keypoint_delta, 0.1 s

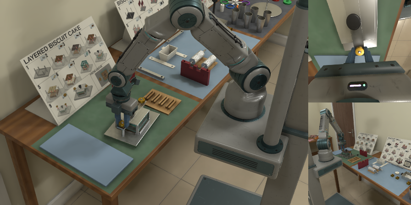R -109 1097 1189, 0 100 0, 86 0 -50, 26. Base. Camera 1982, 1 64 77, 100 -1 0

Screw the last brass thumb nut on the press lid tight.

R500500499523500503477500499
